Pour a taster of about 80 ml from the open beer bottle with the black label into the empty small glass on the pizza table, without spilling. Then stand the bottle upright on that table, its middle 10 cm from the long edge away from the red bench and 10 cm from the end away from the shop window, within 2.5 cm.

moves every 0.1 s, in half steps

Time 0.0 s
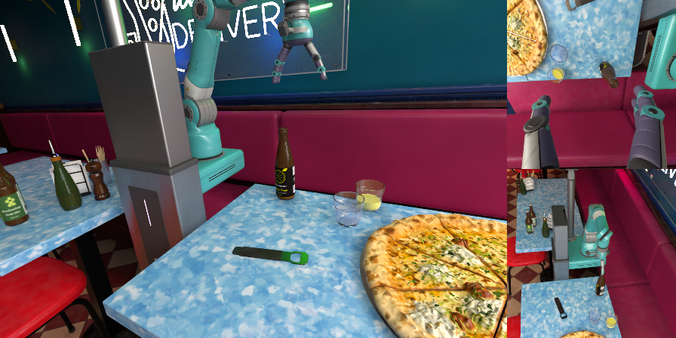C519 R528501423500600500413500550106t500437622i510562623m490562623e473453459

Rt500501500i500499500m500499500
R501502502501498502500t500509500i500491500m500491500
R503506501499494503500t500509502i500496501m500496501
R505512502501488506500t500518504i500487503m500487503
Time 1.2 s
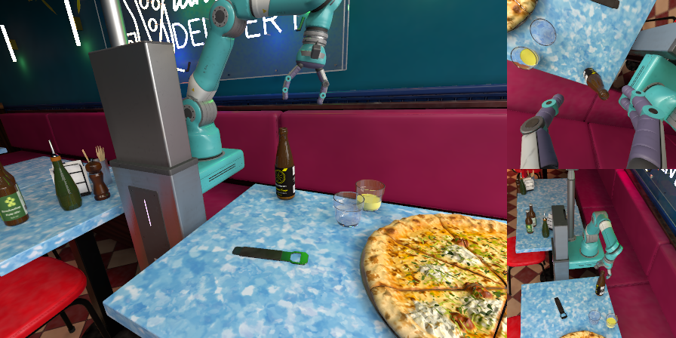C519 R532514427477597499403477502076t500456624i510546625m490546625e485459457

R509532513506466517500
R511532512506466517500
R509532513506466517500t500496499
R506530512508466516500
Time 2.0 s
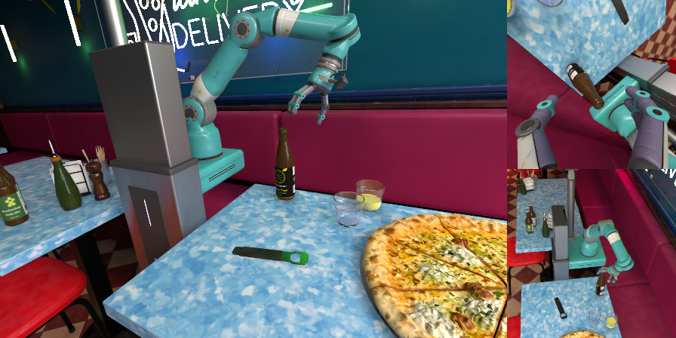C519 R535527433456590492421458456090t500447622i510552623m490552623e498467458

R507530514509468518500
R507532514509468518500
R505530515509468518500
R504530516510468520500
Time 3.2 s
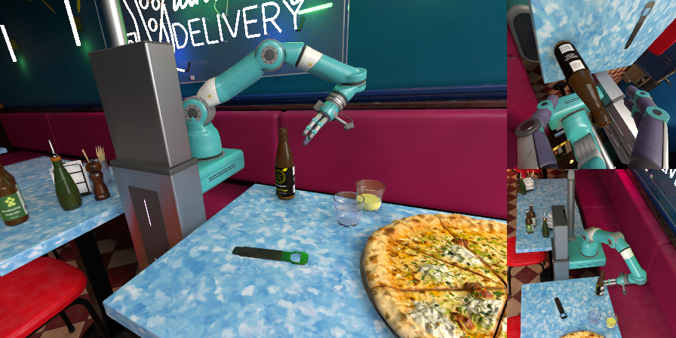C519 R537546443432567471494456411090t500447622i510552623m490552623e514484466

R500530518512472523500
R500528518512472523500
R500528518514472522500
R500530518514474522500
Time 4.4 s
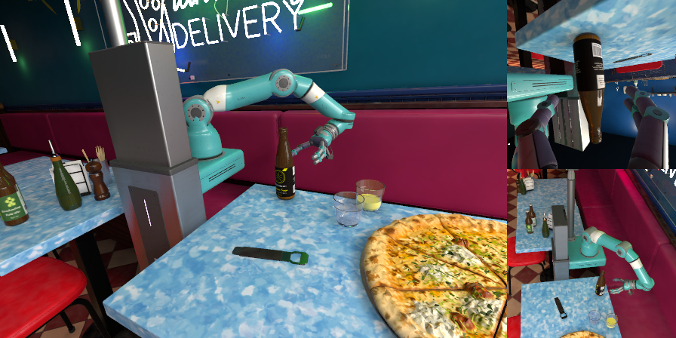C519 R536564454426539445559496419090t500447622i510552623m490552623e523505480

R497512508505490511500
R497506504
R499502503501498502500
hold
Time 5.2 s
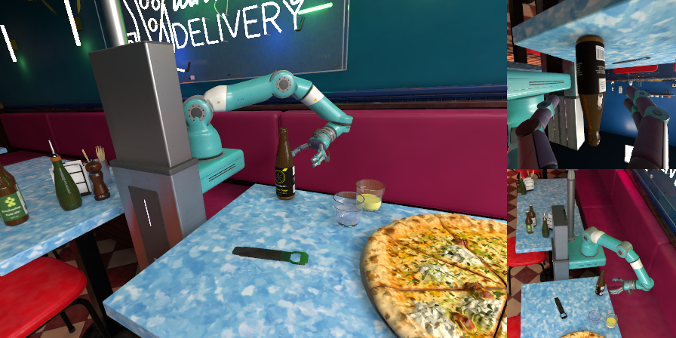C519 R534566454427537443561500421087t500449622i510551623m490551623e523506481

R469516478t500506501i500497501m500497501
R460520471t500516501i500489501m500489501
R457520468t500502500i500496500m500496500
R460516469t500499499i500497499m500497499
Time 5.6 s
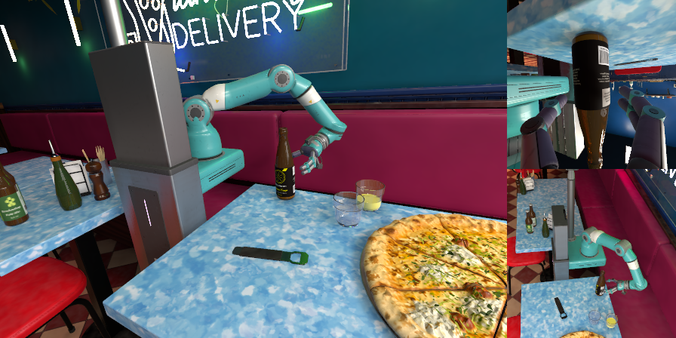C519 R526570448427537443561500421071t500458623i510543624m490543624e522502478

R464512473t500496499i500500499m500500499
R470510477t500500499i500499500m500499500
R478508484t500506500i500494500m500494500
R488504490t500513500i500488500m500488500
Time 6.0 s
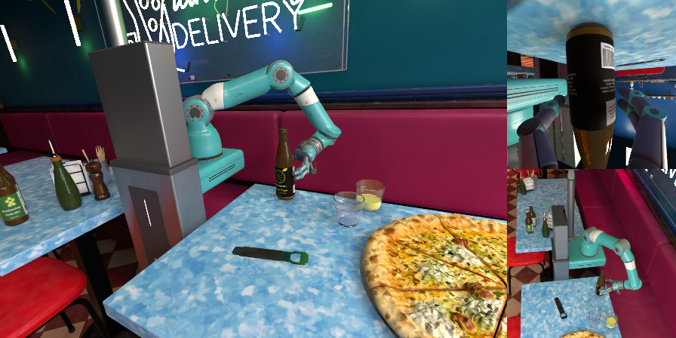C519 R520572443427537443561500421068t500458622i510541623m490541623e521499475

R495502496t500500501i500501500m500501500
Rt500496500i500504500m500504500
hold
Rt500501500i500495500m500495500
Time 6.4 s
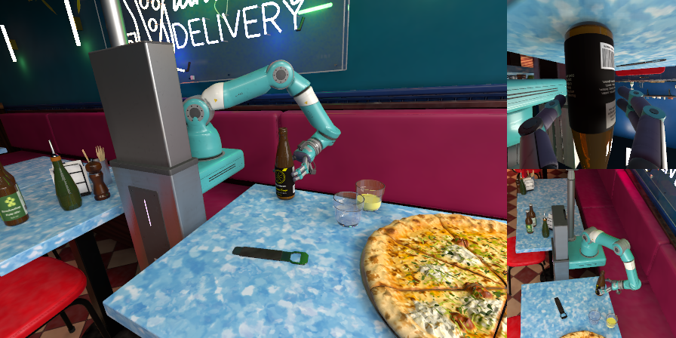C519 R520572443427538443561500421070t500457622i510541623m490541623e521499475

Rt500505500i500495500m500495500
Rt500506500
Ri500495500m500495500
Ri500495500m500495500
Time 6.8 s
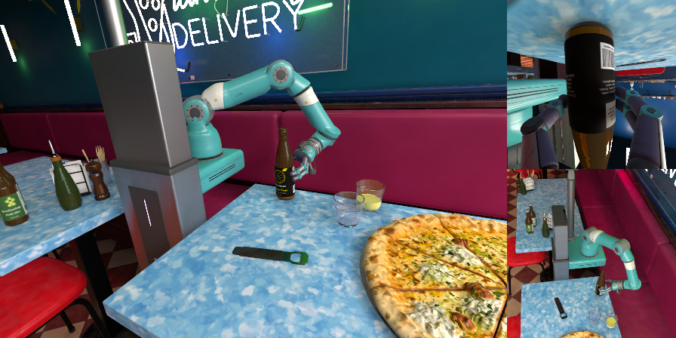C519 R520572443427538443561500421059t500463622i510536623m490536623e521499475

Ri500495500m500495500
Rt500497500i500501500m500495500
Rm500495500
Rt500508499i500494499
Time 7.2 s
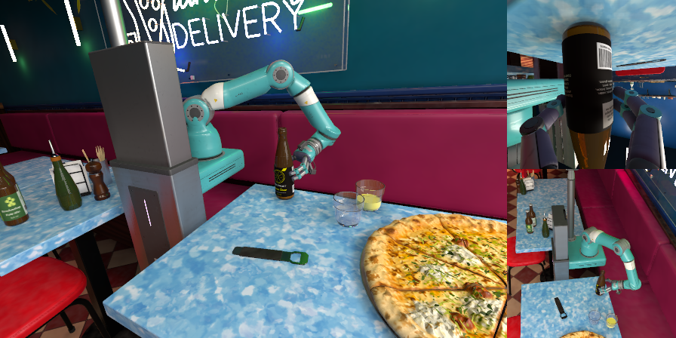C519 R520572443427538443561500421059t500460622i510535623m490531623e521499475

Rt500524496i500482497m500485497
Rt500537489i500472493m500475493
Rt500538487i500471492m500471491
Rt500539486i500469491m500469490
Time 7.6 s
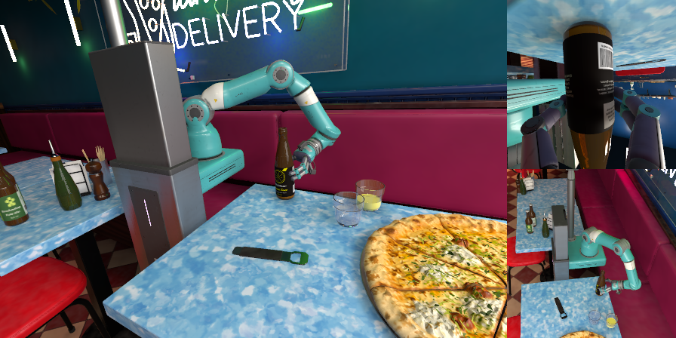C519 R520572443427538443561500421052t500465622i510532623m490531623e521499475

hold
hold
R499490498501500502500
R500478496505498504500
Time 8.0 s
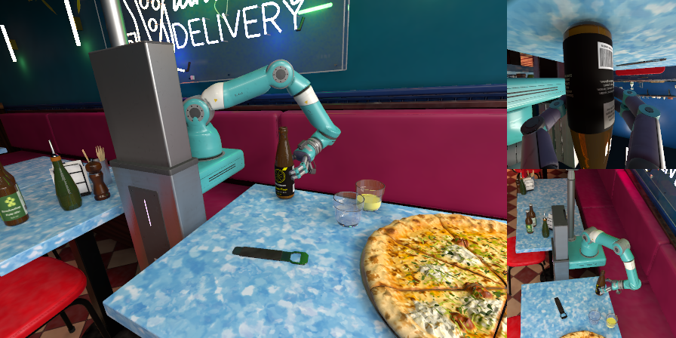C519 R520571443427537443561501421052t500465622i510532623m490531623e521498475

R499470489512494510500
R498470483520488517500
R500476478524486521500
R500482473525486523500
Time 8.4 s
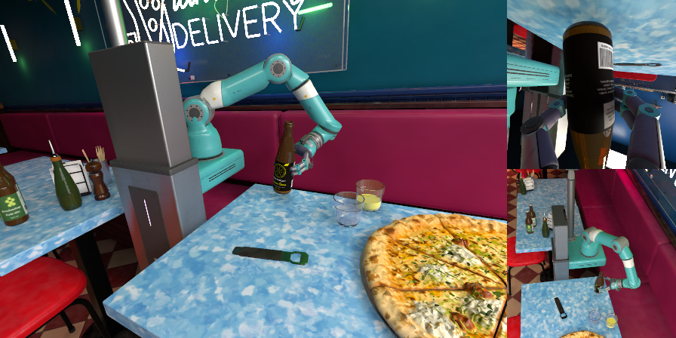C519 R520565439427537443566520428052t500465622i510532623m490531623e519494473

R500488469526484525500
R499494467524484526500
R499498467523484527500
R500500464523484527500
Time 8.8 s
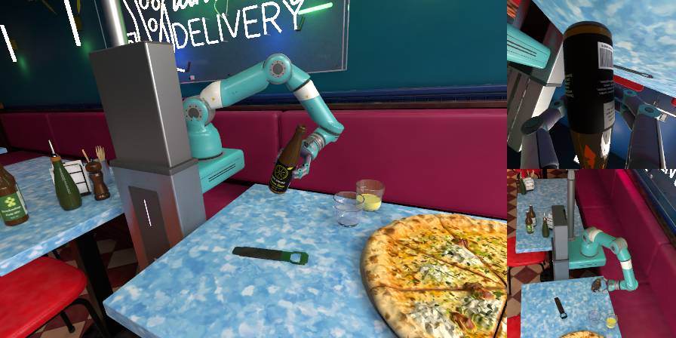C519 R520564431427533440568545442052t500465622i510532623m490531623e519494469

R500504464523484527500
R500506464521484528500
R500508464519484528500
R499508467519484528500
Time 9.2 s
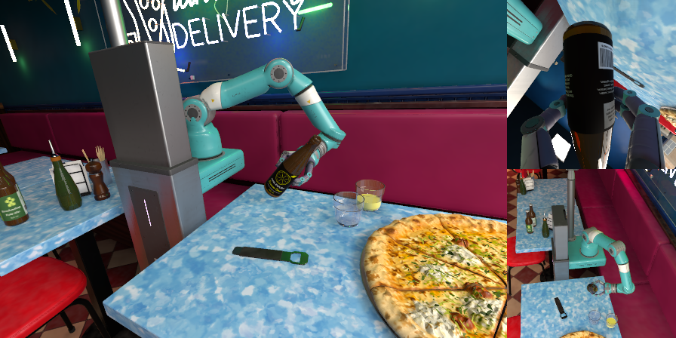C519 R520566423428528437562567459052t500465622i510532623m490531623e520498465

R497510468520484530500
R500510469518484531500
R500512473515484530500
R499512476515486530500
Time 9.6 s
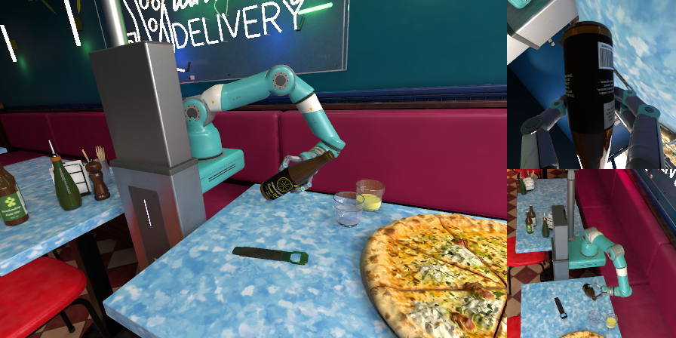C519 R519568417430520432548584475052t500465622i510532623m490531623e521503462

R498510479514486529500
R500508482512488523500
R500506491508492516500
R500502496505494511500
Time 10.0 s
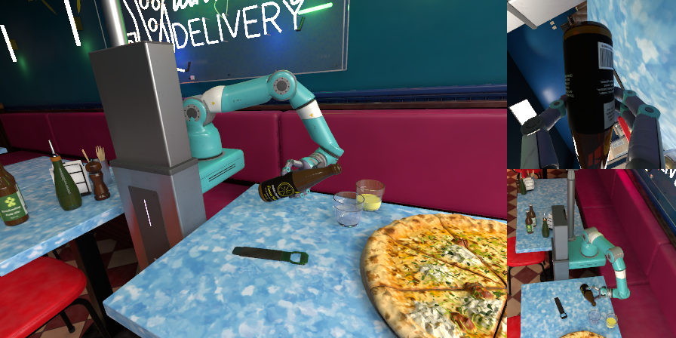C519 R519570414432515428536592485052t500465622i510532623m490531623e522506461

R499500498
hold
hold
R500500500502500508500
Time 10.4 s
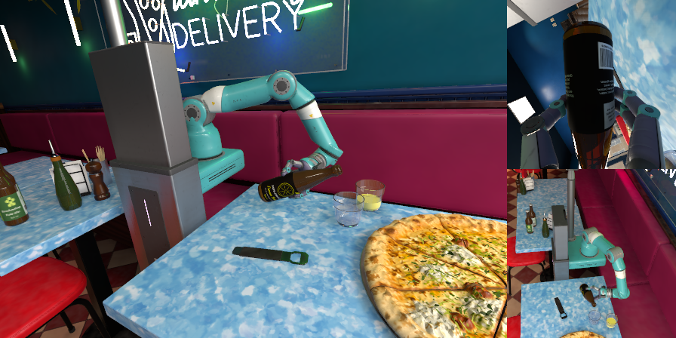C519 R519570413433514427535593486052t500465622i510532623m490531623e522507461

R500502500505500515500
R498504501508500521500
R500506500510500524500
R500506500511500526500
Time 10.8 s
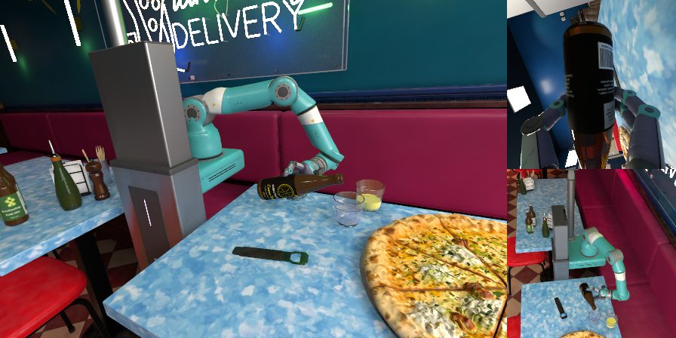C519 R519571413431509428521597491052t500465622i510532623m490531623e523511461

R500502500510500524500
R498498501508500521500
R498494501506500517500
R500490500505500515500
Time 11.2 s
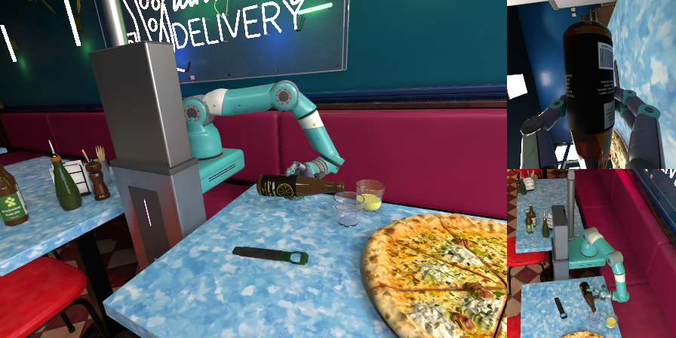C519 R519571414430502428505600498052t500465622i510532623m490531623e523514461

R500488500505500513500
R500488500504500512500
R500488500503500510500
R500488500503500505500
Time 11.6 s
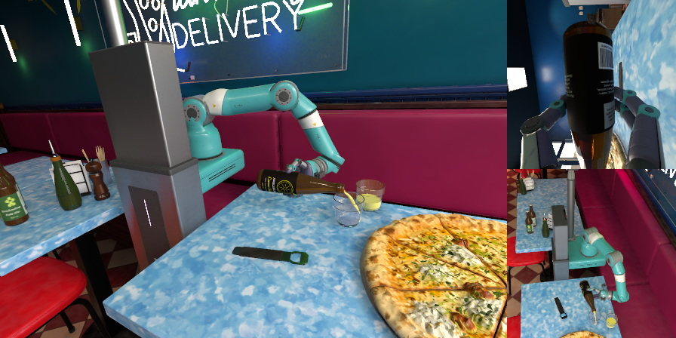C519 R519568413430498428497600501052t500465622i510532623m490531623e523514461

R500490500503500505500
R498492501
R498494501500500504500
R500496500502500504500
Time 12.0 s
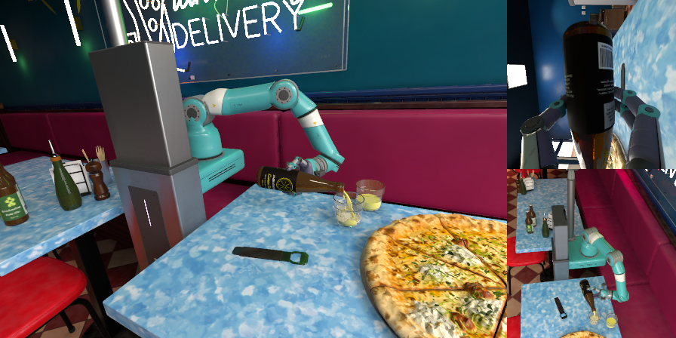C519 R519567414430497428493600502052t500465622i510532623m490531623e523513461

R500496500
R500496500501500502500
hold
hold
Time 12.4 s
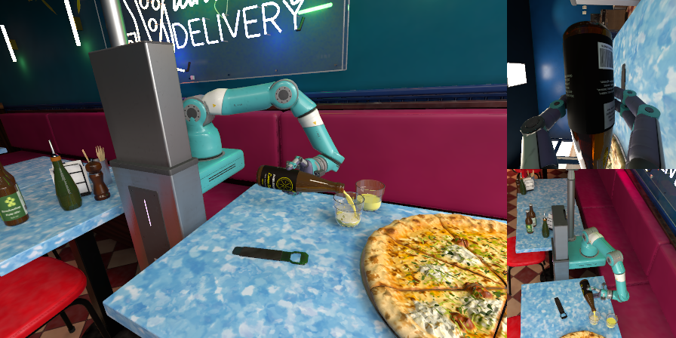C519 R519566413430497428492600503052t500465622i510532623m490531623e523513461

hold
hold
hold
hold
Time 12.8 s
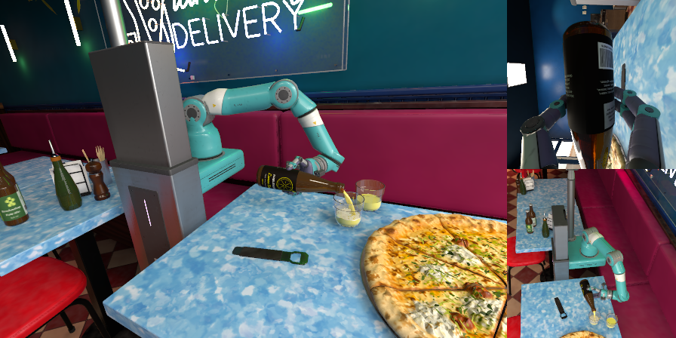C519 R519566413430497428492600503052t500465622i510532623m490531623e523513461

hold
hold
hold
hold
